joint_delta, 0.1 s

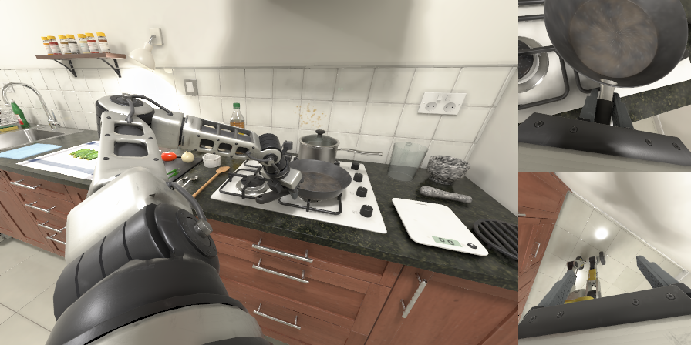R joints 151 55 -128 99 -57 101 -145, 389 -308 285, 0 0 -100, 0 -100 0, 110. L joints 30 106 -44 114 -105 47 45, 406 508 80, 50 18 -85, 34 -94 0, 25. Torso joints 431. Camera 81 82 424, 40 79 -46, 89 -45 0

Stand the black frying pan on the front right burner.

R500501500501500500500500 L501504497504494493507476
